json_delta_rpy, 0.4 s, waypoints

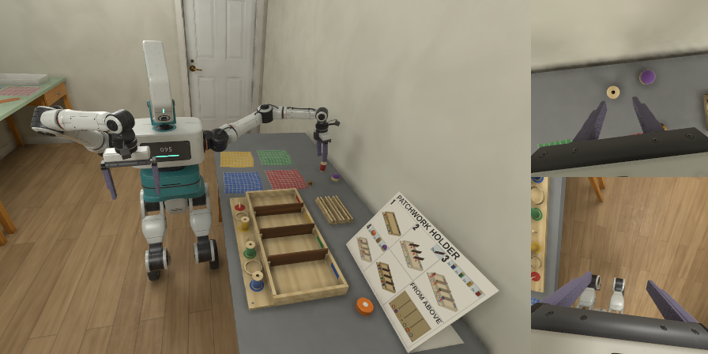R 430 -95 225, 0 0 -100, 0 -100 0, 128. L 55 831 91, 1 19 -98, 100 -3 0, 61. Base. Camera 1277 83 803, -80 27 -53, 28 96 7

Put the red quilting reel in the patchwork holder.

{"right": {"position": {"x": 0.5, "y": 0.3, "z": -0.2}, "rotation": {"roll": -0.1, "pitch": 0.0, "yaw": 0.0}}, "left": {"position": {"x": -12.8, "y": 20.4, "z": -26.0}, "rotation": {"roll": 0.7, "pitch": 0.1, "yaw": 0.5}}, "base": {"forward": 0.4, "left": 0.0, "turn_left": 0.0}}
